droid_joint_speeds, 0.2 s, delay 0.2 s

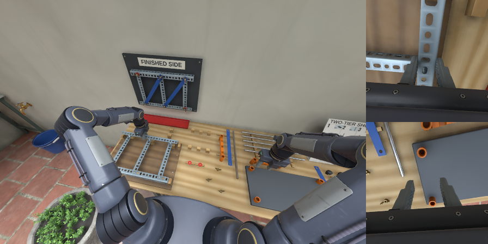R joints 4 23 -19 110 -17 41 -3, 401 -348 960, 0 0 -100, -10 -99 0, 44. L joints 40 49 28 83 -50 55 100, 511 390 883, 0 1 -100, 100 1 0, 30. Torso joints 579. Base. Camera 51 16 1593, 67 14 -73, 20 -98 0

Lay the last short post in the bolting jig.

[0.00, 0.00, 0.00, 0.00, 0.00, 0.00, 0.00, 0.60, 0.00, 0.04, -0.03, 0.00, -0.02, -0.05, 0.01, 1.00, 0.000, 0.000, 0.000, 0.00]
